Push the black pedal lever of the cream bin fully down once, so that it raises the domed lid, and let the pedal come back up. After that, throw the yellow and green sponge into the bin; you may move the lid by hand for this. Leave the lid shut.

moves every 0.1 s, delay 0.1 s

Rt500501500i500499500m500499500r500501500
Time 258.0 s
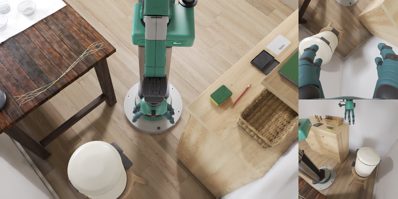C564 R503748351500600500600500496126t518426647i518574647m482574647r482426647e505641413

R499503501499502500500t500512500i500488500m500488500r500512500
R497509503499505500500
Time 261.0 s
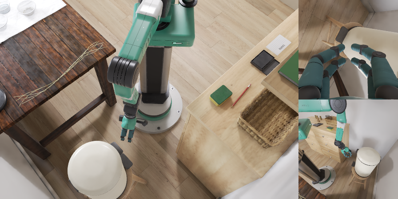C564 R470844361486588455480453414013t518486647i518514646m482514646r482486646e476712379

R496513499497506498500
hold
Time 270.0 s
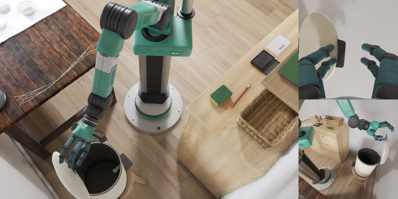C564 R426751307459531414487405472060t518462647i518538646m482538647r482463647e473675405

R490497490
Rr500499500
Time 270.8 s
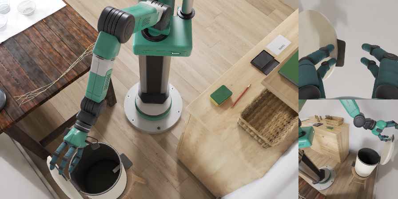C564 R422750302458531415487405472060t518462647i518538646m482538647r482462647e472677404

R530497527506498496500
R538497533508497495500
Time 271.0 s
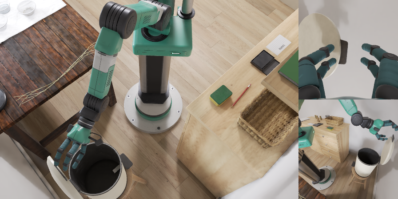C564 R426749307459535416484406469060t518462647i518538646m482538647r482462647e474674406

R543498535509496495500
R545500534510496495500t500488500i500512500m500512500r500488500
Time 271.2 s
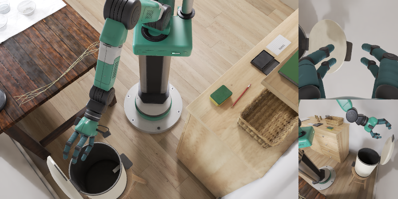C564 R434749314462541417482409463060t518462647i518538646m482538647r482462647e477668411

R547502532510495495500t500484500i500516500m500516500r500484500
R548503529510495495500
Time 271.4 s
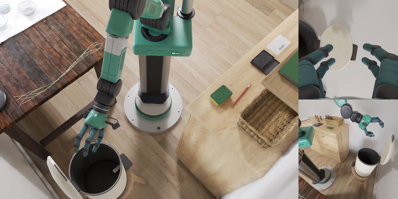C564 R443749321466548419481412457073t518455647i518544647m482544647r482456647e482663416

R549503528510494495500i500507500
R550504528511493495500
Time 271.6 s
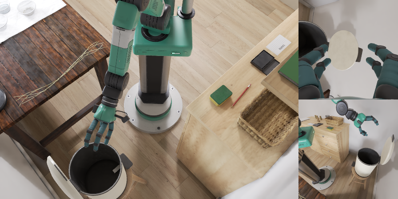C564 R453750327471554421479416450090t518447647i518552646m482552647r482448647e486658420

R550505527511492495500
R551506526511492496500
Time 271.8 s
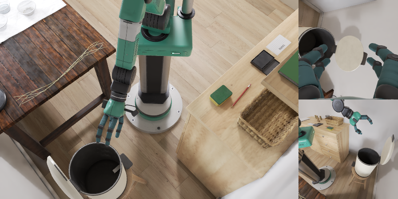C564 R463751333476561424480420443092t518446647i518554647m482553647r482447647e491655425

R550506526511492496500
R550505526511491497500
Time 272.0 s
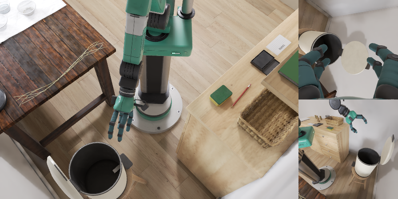C564 R474752338482566428481425436092t518446647i518554647m482553647r482447647e495652429

R550505526511491497500
R551505526511490497500
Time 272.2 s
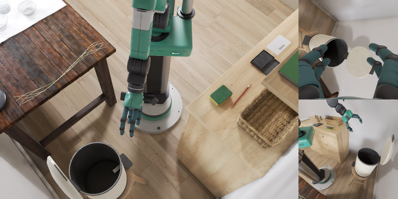C564 R483753344487572432484431430092t518446647i518554647m482553647r482447647e498650433

R551505526511490497500
R549505525510489498500
